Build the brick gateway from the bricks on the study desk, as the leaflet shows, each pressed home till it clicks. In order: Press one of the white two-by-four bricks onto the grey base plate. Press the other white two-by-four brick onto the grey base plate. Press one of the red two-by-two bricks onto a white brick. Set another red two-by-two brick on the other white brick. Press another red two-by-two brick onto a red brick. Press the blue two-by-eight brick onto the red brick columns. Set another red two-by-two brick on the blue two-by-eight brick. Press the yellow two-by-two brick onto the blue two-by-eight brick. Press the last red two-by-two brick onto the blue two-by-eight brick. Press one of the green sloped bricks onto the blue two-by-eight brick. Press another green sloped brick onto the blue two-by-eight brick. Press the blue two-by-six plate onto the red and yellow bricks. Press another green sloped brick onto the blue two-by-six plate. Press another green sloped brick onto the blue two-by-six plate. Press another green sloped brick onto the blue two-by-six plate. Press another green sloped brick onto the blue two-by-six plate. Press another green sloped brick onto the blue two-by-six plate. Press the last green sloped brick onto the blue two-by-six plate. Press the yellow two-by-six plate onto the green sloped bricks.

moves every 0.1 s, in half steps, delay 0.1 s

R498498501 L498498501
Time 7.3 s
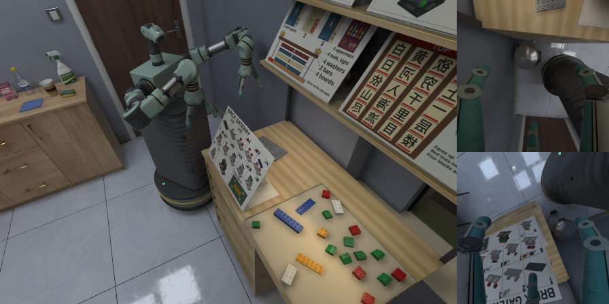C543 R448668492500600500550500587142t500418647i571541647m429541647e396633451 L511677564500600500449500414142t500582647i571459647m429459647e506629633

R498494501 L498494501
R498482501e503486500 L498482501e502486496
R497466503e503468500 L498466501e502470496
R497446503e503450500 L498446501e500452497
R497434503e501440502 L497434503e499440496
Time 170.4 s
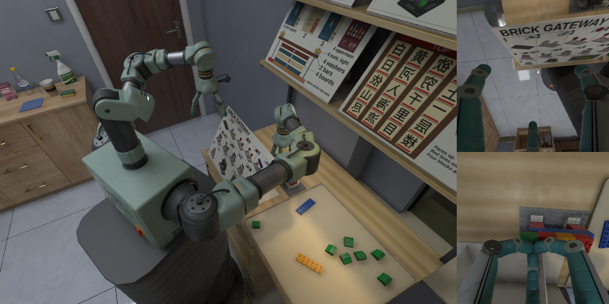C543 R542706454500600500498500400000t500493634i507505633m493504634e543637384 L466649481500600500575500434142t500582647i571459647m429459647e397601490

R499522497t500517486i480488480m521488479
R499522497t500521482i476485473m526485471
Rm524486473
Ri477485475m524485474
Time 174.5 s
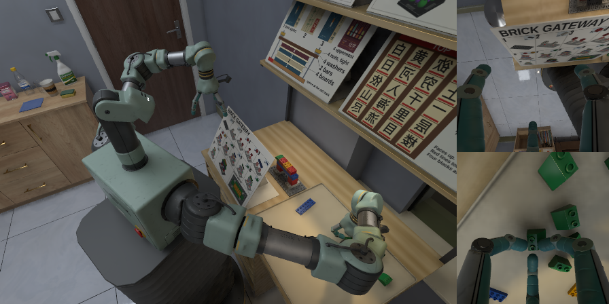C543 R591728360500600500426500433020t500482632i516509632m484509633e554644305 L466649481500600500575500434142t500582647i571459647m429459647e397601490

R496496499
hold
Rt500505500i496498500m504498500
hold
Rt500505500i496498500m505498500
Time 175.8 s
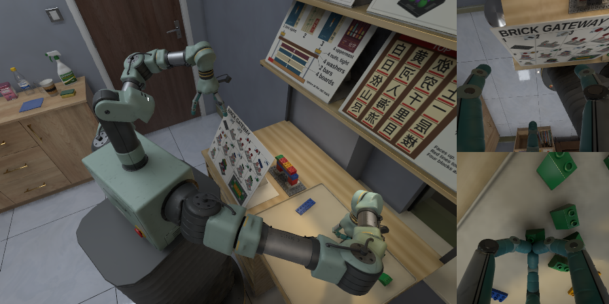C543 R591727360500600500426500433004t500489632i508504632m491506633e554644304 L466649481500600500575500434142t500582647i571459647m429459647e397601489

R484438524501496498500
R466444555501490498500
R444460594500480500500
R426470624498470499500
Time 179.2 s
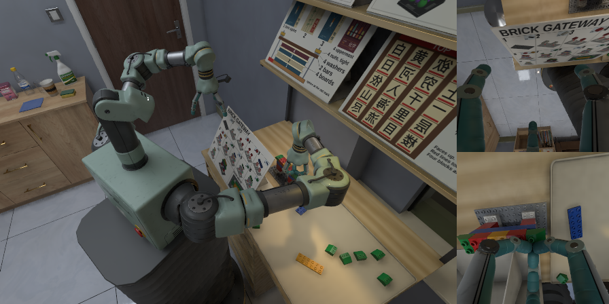C543 R553707428496600500481499402004t500490632i508505632m491506633e555640357 L466649481500600500575500434142t500582647i571459647m429459647e397601490

R499502497t500504497i496498497m506496495
R499504497
Ri495497497m507496495
hold
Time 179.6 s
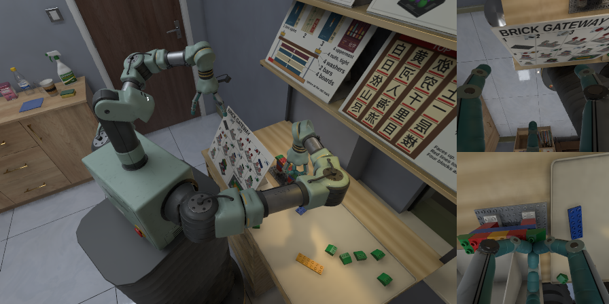C543 R553707428496600500481499402004t500490632i508505632m491506633e555640358 L466649481500600500575500434142t500582647i571459647m429459647e397601489

hold
R499500497t500502499i498499499m504498498
R499496497t500500501i500500499m500499500
Rt500498500i501501500m499501500
Rt500497500i503502500m497502500
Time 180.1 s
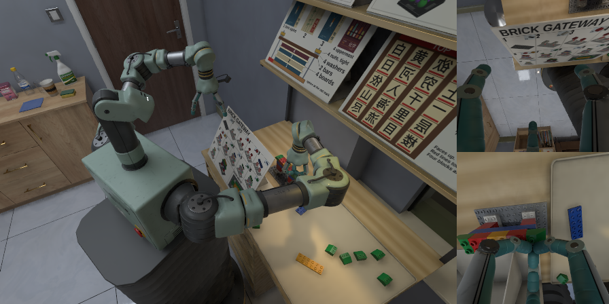C543 R553707428496600500481499402004t500490632i508505632m491506633e555640358 L466649481500600500575500434142t500582647i571459647m429459647e397601489

R499488497t500496500m496502500
R498482499i503502500
R498482499i503501500
Rt500499500i502501501m499500500
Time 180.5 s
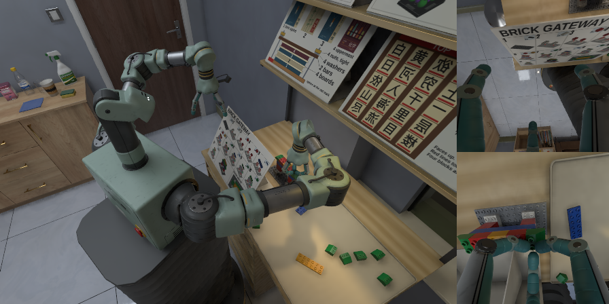C543 R553706428496600500481499402011t500486632i511507632m488508633e555639357 L466649481500600500575500434142t500582647i571459647m429459647e397601489

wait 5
R496496499
hold
hold
hold
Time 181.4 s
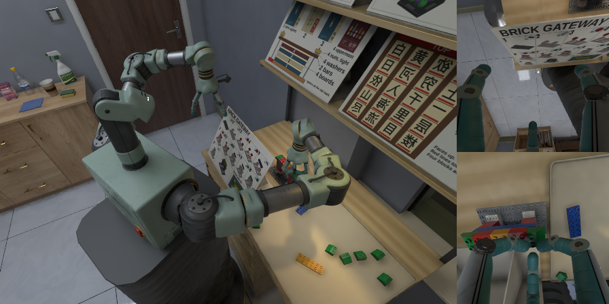C543 R553705428496600500481499402014t500485632i513508633m487508633e555639357 L466649481500600500575500434142t500582647i571459647m429459647e397601489

R504498501500500496500t500504500i496498500m504498500
R509498505501500492500t500505500i496497500m504497500
R509498505501500492500t500505500i496497500m504497500
Rt500504500i495497500m505497500
R500502500t500504500i495497500m505497500
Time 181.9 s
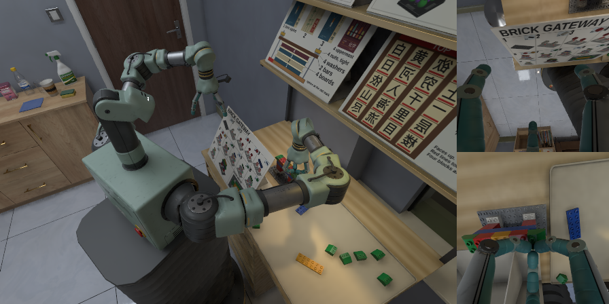C543 R554705429499600500481500402005t500490632i509505633m490505633e555638358 L466649481500600500575500434142t500582647i571459647m429459647e397601489

R499508497t500505500m505497499
R499514497t500502498i496498497m504498497
R499518497t500509493i487493489m513493489
R499520497t500516487i479488479m521488479
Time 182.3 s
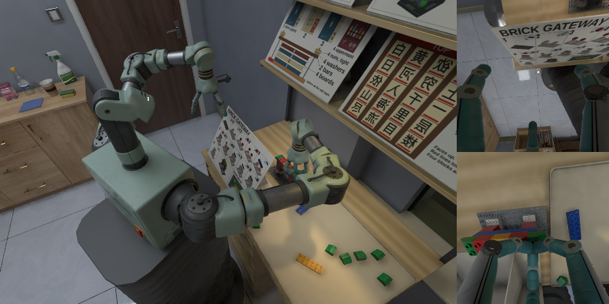C543 R554706429500600500481500402000t500493633i507504634m493504634e555639358 L466649481500600500575500434142t500582647i571459647m429459647e397601489

R498520499t500520483i474486471m526485471
R498516499t500519484i475486473m525485473
hold
hold
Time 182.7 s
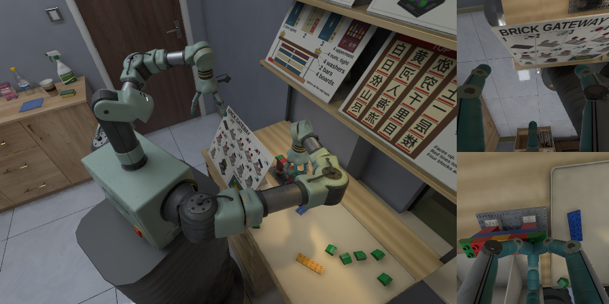C543 R554707429500600501481501402000t500495631i505503632m495504632e555640358 L465649480500600500575500434142t500582647i571459647m429459647e397601489

R499500497t500518485m524486474
R500486496t500509491i484491484m515491484
R506472483498506499500t500491499i504502497m495502497
R515464467500516500500t500477502i520511501m480511501
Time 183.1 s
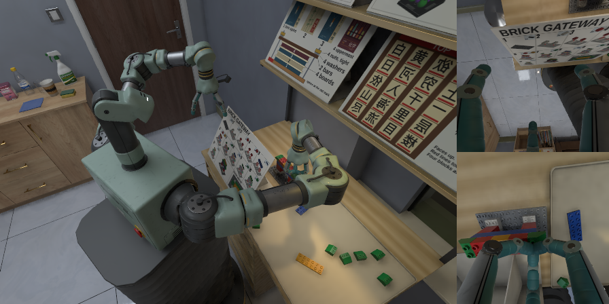C543 R554707429500600500481500402000t500494631i505503632m495503631e555639359 L466650481500600500575500434142t500582647i571459647m429459647e397601489

R527484442500536500500t500478504i521513502m479512502
R539516421500560500500t500483504
R547556407500582500500t500493501
R551578406500592500500
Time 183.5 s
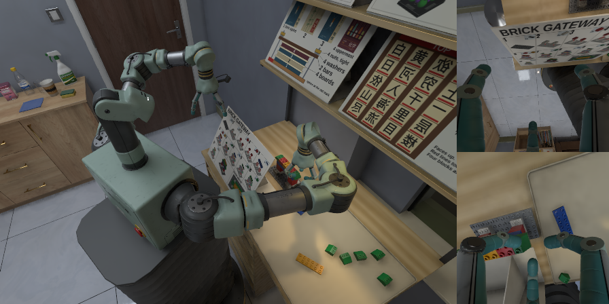C543 R559706420500600500460500408042t500470634i525515633m475514632e557638351 L466649481500600500575500434142t500582647i571459647m429459647e397601490

R546586415500586500500t500499499i501500500
R538578429500568500500t500500499
R526566450500544500500
R514552469
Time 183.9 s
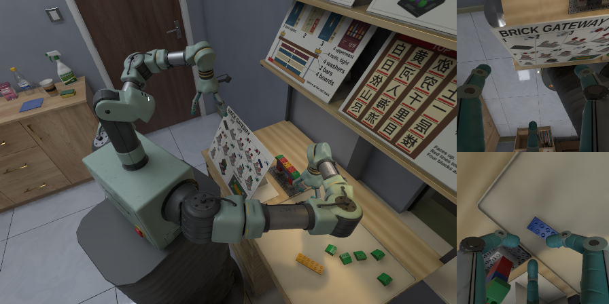C543 R567719407500600500424500435046t500469633i527515633m473515633e558647338 L466649481500600500575500434142t500582647i571459647m429459647e397601489

R504534484
R500516494
hold
hold
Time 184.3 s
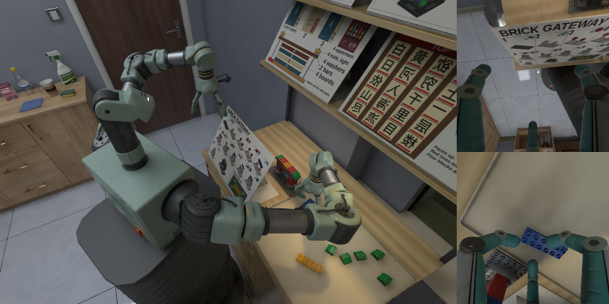C543 R568725404500600500420500440046t500469633i527515633m473515633e557651336 L466649481500600500575500434142t500582647i571459647m429459647e397601489

hold
R498514499
R497530501
R499540502
R499538502
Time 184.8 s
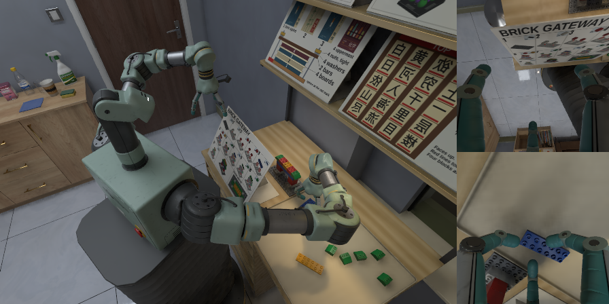C543 R568728404500600500420500440046t500469633i527515633m473515633e557652336 L466649481500600500575500434142t500582647i571459647m429459647e397601489

R499526502
hold
hold
hold
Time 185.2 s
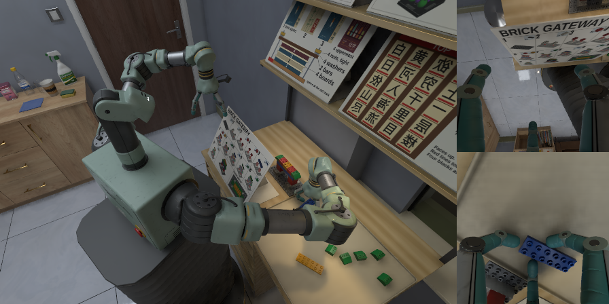C543 R568732405500600500420500440046t500469633i527515633m473515633e556655337 L466649481500600500575500434142t500582647i571459647m429459647e397601490

hold
hold
R496498499
R494500498
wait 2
Rt500503500i496498500m503498500
Rm504498500
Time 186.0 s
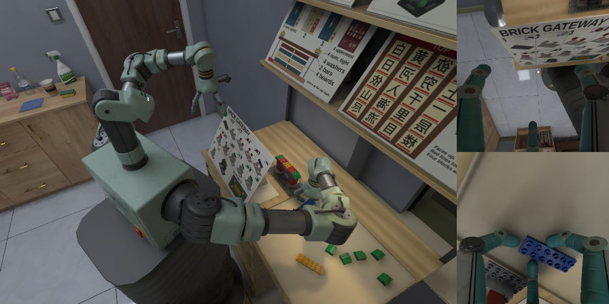C543 R568732405500600500420500440046t500469633i527515632m474515632e556655337 L466649481500600500575500434142t500582647i571459647m429459647e397601489

Rt500503500i496498500m504498500
Rt500506500i496498500m504498500
R496496499i496498500m504498500
R496482499i499500500m501499500
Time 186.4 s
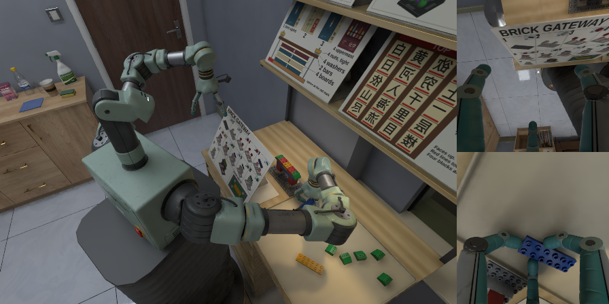C543 R568732405500600500420500440036t500474633i523513632m478513632e556655337 L466649481500600500575500434142t500582647i571459647m429459647e397601489

R496462499t500499499i498499499m502499499
R495430507500494500500t500501498i495498497m505497497
R489404517500484500500t500502498i494496497m506497497
R477384538500458500500
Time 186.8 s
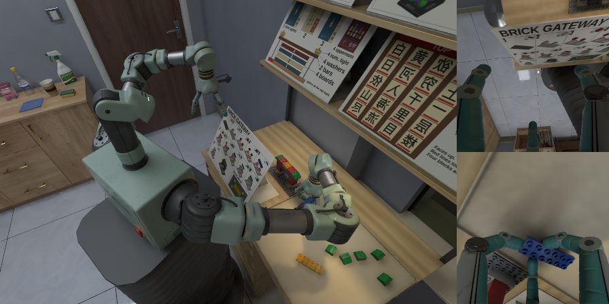C543 R568726405500600500421500439034t500475632i522512632m478512632e556653336 L466649481500600500575500434142t500582647i571459647m429459647e397601489

R468376556500434500500
R458380576500410500500i493498497
R451394588498396499500
R444422601498388499500
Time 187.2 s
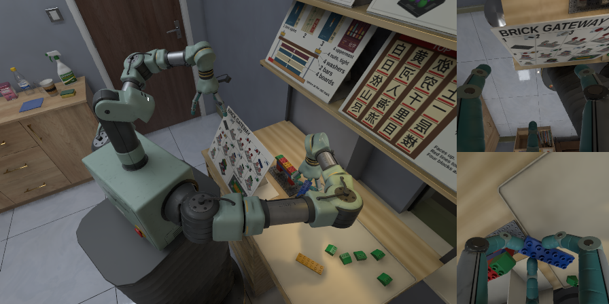C543 R563707414500600500449500414033t500476631i522511632m478511632e558642342 L466649481500600500575500434142t500582647i571459647m429459647e397601489

R440450612500386500500m507498497
R435478618500390500500
R434494620500400500500i493499497
R440506610500418500500
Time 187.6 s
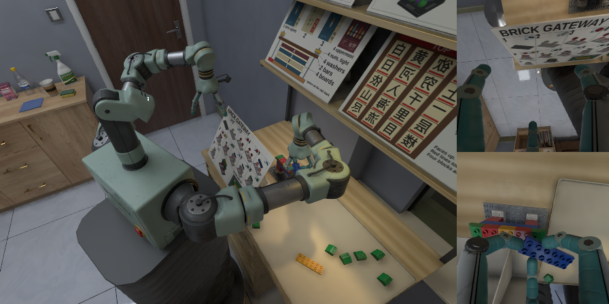C543 R553700433500600500508500400033t500476631i522511632m478511632e555634360 L466649481500600500575500434142t500582647i571459647m429459647e397601489

R449514594500438500500
R465524564503462499500
R478530534
R490524513
